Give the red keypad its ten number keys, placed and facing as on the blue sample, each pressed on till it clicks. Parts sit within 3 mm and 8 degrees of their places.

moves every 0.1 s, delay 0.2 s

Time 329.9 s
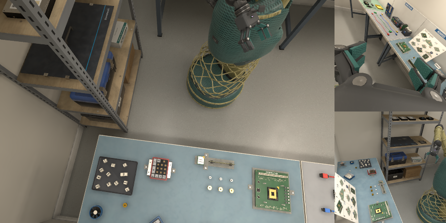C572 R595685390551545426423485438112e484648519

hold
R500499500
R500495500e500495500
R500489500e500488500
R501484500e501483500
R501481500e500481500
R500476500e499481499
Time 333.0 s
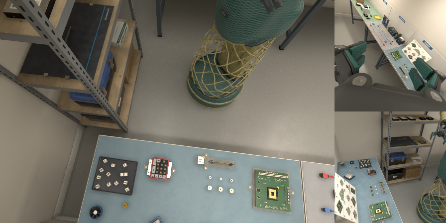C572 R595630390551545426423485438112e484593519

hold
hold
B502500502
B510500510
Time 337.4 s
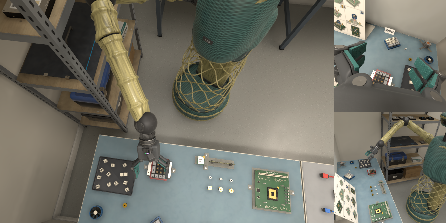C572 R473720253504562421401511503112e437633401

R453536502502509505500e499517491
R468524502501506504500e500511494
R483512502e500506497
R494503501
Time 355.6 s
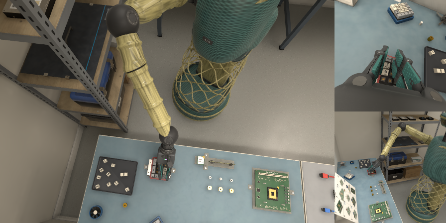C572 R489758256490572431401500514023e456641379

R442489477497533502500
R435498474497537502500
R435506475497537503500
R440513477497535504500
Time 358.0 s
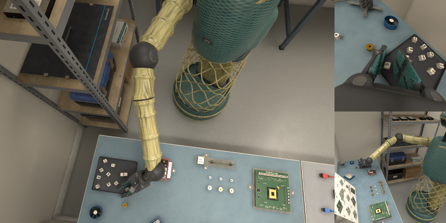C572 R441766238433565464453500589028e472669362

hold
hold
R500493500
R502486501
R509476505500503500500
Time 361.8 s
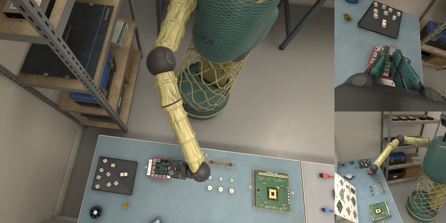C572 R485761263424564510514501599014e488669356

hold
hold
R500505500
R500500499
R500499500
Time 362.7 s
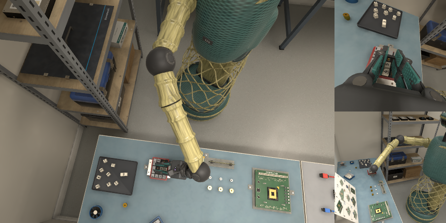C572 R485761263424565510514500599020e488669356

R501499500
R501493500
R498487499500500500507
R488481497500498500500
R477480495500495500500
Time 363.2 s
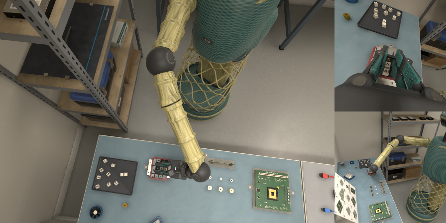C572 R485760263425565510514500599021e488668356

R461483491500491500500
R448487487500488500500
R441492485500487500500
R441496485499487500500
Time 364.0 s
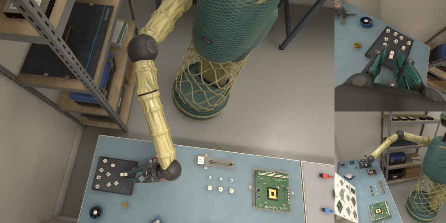C572 R453750254424565492490500599028e470661364

R441508484499486500500
R443509485499487500500
R446513487500488500500
R453516488500489500500
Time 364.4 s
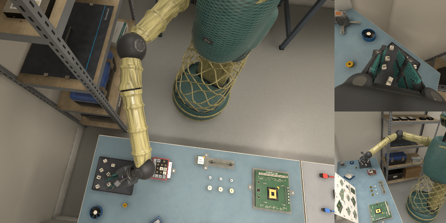C572 R425751246428565476468500595028e459665369

R469518491499492500500
R483516495499495501500
R494509498
hold
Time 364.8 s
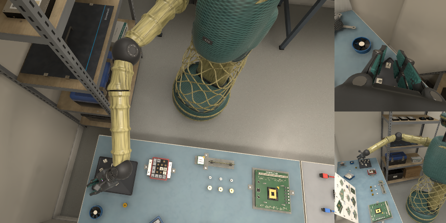C572 R405758241432565466455500589028e453675372

R500500500
hold
hold
hold
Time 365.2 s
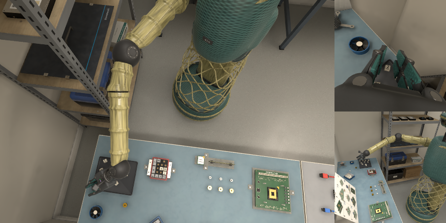C572 R403760240432564464453500588028e452678372

R500507503
R499513505
R498515504
R499511501
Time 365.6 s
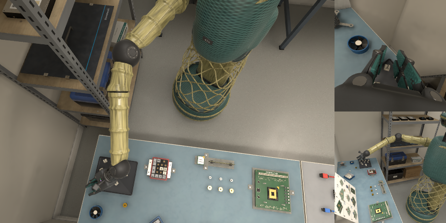C572 R403762241432564464453500588028e452678372

R501506500
hold
hold
R500500500500500499472
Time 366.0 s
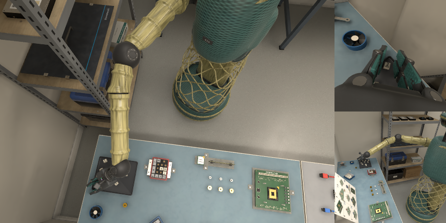C572 R403766242432564464453500588028e452681372

hold
hold
hold
hold
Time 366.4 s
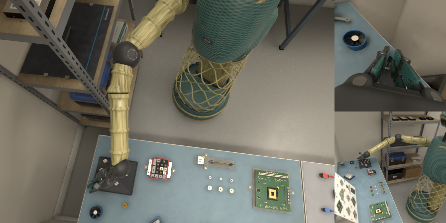C572 R403766242433565464453500588014e452681372

hold
R500494500
R502487500500499500500
R511479503500496500500
R522476507500493500500e492462511
R538476511500488500500e489454516
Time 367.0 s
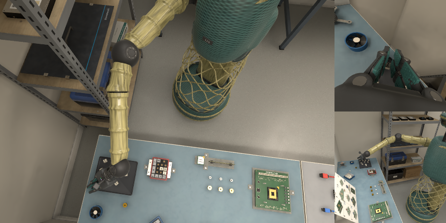C572 R403764242433565464452500588014e451679372

R551480514500483500500
R558484517500481500500
R560488518501481499500
R561491517501481499500
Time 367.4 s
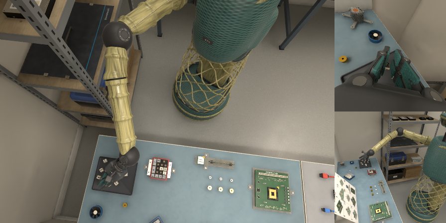C572 R421753247441564450435500576014e447661379

R561493516501480499500
R561495517500480499500
R561497517500480499500
R561500517500479500500
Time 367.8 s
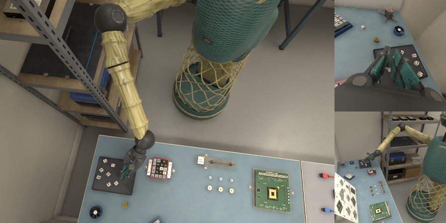C572 R444750254455564438418500558014e443647386

R561503517500480500500
R558507516500481499500
R550511514501483499500e499503500
R535514509500488500500e499507498
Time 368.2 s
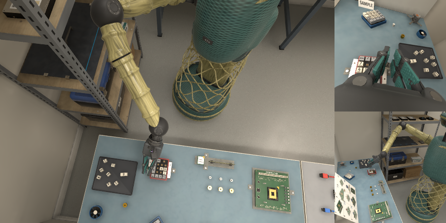C572 R473750263478564426404500529014e441643391

R521514505500493500500
R510510502
hold
hold
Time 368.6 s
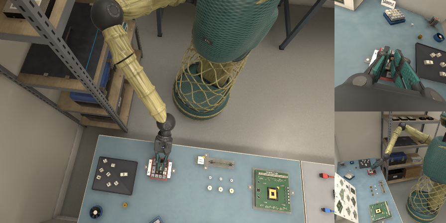C572 R486755266489564424401500515014e440645390

hold
R500502500
R500505500
R500507499
R500507499
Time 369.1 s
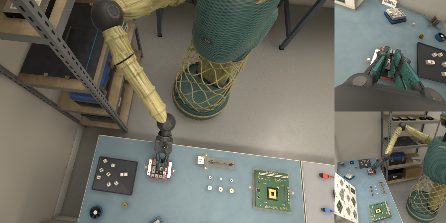C572 R486756267489564424401500514014e440646390

R501506500
R501506501
R500505501
R500504500
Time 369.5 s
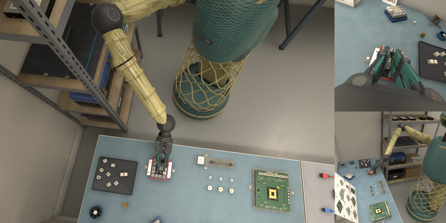C572 R486759266489564424401500514014e439649389

R500504499
R501506499500499500500
R500508499
R500511499
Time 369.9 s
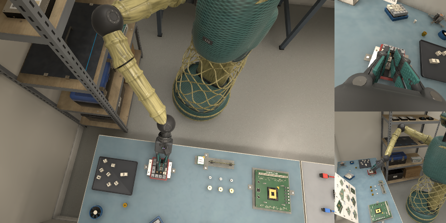C572 R486761266489564424401500514014e439651389

hold
hold
R500505499
R500500500
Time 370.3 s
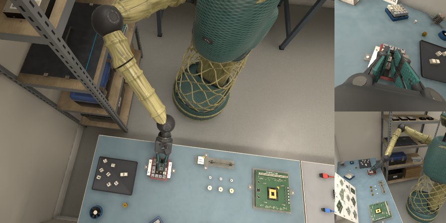C572 R486761266490564424401500513014e439652389

R500499500
R501498500500500500510
R501498500500500500507
hold
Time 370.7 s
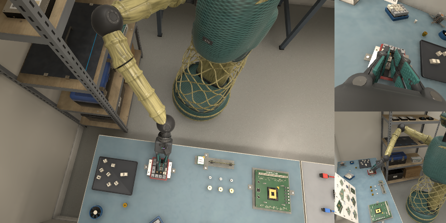C572 R486761266490564424401500513014e439651389

hold
R500499500
R500494500
R498487500500501500507
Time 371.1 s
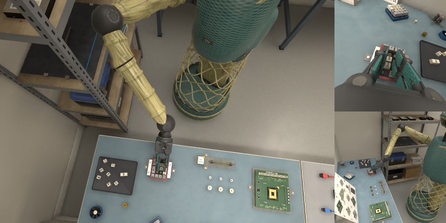C572 R486760266490565424401500513021e439651389

R488481501500505500500
R475479503501510500500
R457482504502516499500e503478508
R442487504502522499500
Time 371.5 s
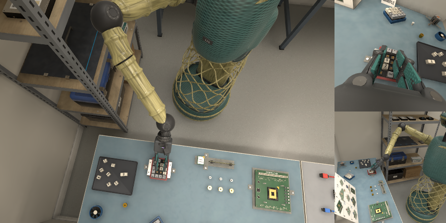C572 R484756266488564425401500516028e439647390

R435493505502524499500
R434498506503525499500
R434501506503526499500
R435503505502526499500
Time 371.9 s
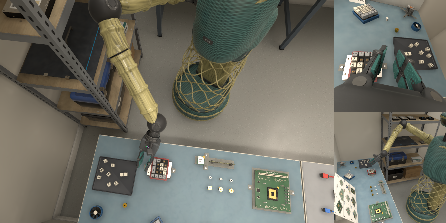C572 R462750268468567433410501543028e439640394

R435507505502525499500
R436510506502525499500
R441514506502523499500
R448517505501520499500
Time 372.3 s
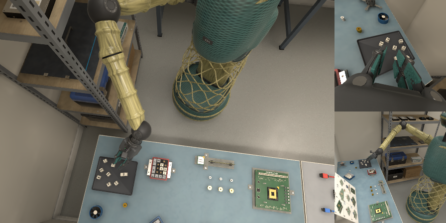C572 R433751270448570451432501573028e437644394

R464519503501514499500
R481517502500508500500
R493510501500504500500
hold
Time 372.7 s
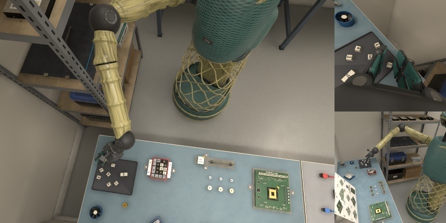C572 R413757271439572468454501589028e436653391

R500500500
hold
hold
hold
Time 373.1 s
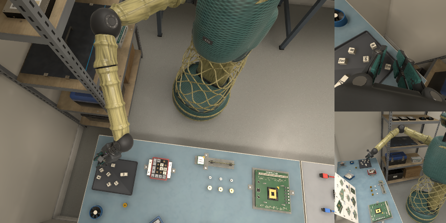C572 R409760272437572471459500591028e436656390

R500506502
R499512504
R499515504
R499512502e502503497
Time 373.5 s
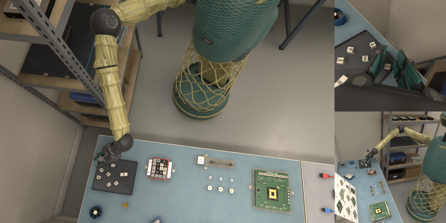C572 R409762272437572471459500591028e436656390

R500507500e503501497
Re501501499
hold
hold
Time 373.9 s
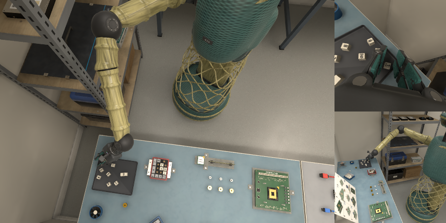C572 R409766273437572471459500591028e436658389

R500500501500500501472
hold
R501500500500500500500
hold
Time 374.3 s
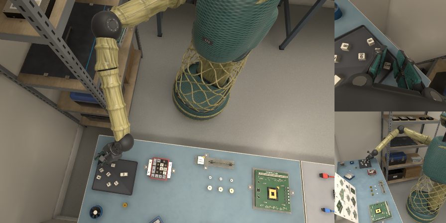C572 R409766273437572471459500591025e436658389

hold
hold
R500493500
R501487500500498500500
R509481499500492500500
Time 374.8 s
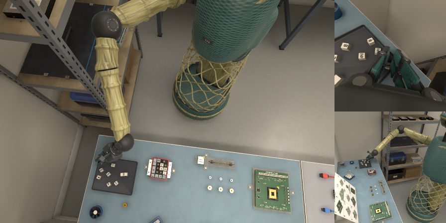C572 R409766273437572471459500591014e436658389

R518478498500484500500
R528479496500475500500
R536483496500468500500
R540487495500465499500
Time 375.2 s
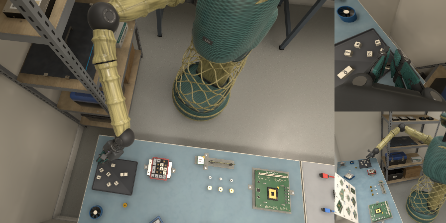C572 R414758272442572461444500583014e435652393

R540490495500464499500
R541492495500463499500
R541493496500463499500e499484511
R538495496500467499500e510479500
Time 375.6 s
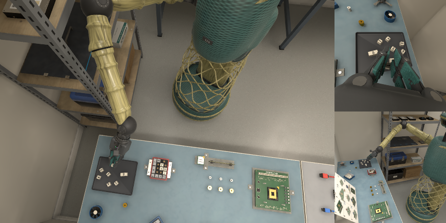C572 R431753271468572438411499545014e430644402

R535497497500470499500
R530498497500474500500
R523496496500479500500
R518496497500483500500e561466465
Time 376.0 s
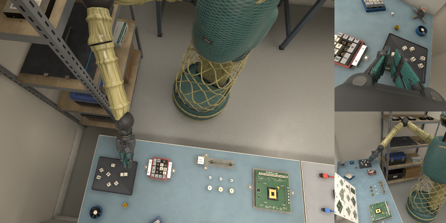C572 R447751269501572430400500499014e433635403

R518496498500484500500e538483478
R518499500500484500500e522495485
R523499498500478500500e522499484
R535499496500470500500
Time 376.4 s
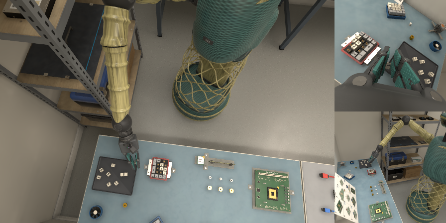C572 R456749269519572433404500473014e454623391

R542500496501465500500
R541501497501464500500
R539502498500464500500
R540504498500464500500
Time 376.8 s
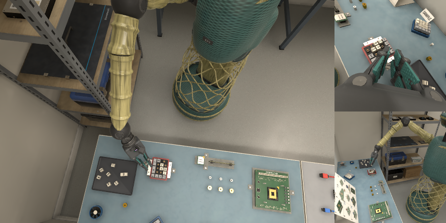C572 R470749268546572448425500434014e464624383

R539507497500466499500
R536510497500469499500
R527512498500476499500
R517513499500485500500
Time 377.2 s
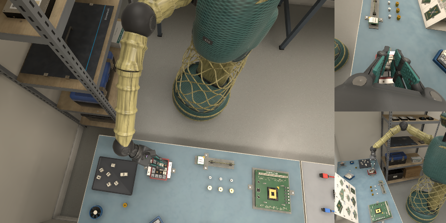C572 R485751267564572474462500407014e471634374

R508509499499493500500
hold
R500500501
hold
